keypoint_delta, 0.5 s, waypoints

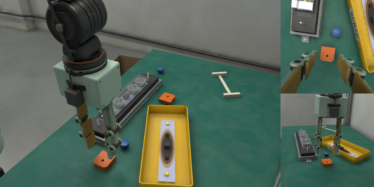R -125 500 493, 0 100 2, 86 1 -51, 61. Camera 578, -2 57 82, 100 4 0

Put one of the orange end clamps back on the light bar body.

R500549500499501496499499496
